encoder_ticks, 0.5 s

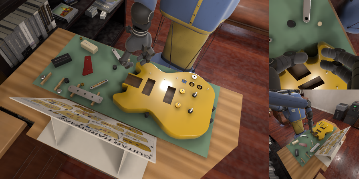R joints 120 21 -112 111 -70 21 23, 685 -12 78, 1 1 -100, -91 42 -1, 27, tips 0 -26 159, 15 24 160, -15 24 160. Torso joints 549. Base. Camera 1154 244 716, -47 -24 -85, -56 82 8
3416,2292,773,3315,1253,2292,2313,27,0,-26,159,15,24,160,-15,24,160,549,0,0,2048

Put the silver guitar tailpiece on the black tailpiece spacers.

3431,2419,732,3406,1246,2258,2278,28,0,-26,159,15,24,160,-15,24,160,548,0,0,2048
